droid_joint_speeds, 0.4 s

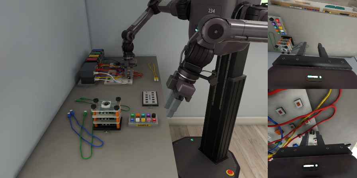R joints 73 93 -109 100 -45 8 50, 342 -449 27, 12 24 -96, -72 69 8, 26. L joints 94 65 -88 100 -72 -1 97, 555 293 249, 34 -17 -93, 47 88 1, 40. Torso joints 779. Base. Camera 922 760 640, -40 -79 -47, -88 47 -3

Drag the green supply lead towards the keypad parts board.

[-0.01, 0.00, 0.00, -0.01, 0.01, 0.01, 0.01, 0.88, 0.00, 0.00, 0.00, 0.00, 0.00, 0.00, 0.00, 0.63, 0.000, 0.000, 0.000, 0.000]
